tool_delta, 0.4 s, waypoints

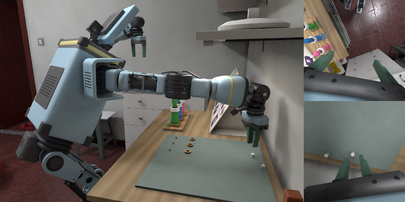R 397 402 877, -1 100 0, -18 0 98, 28. L -88 73 1559, 0 100 0, -60 0 80, 110. Base. Camera 476, -1 24 97, 100 3 0

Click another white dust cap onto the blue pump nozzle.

R497493514501499500500 L500500500 B500500500
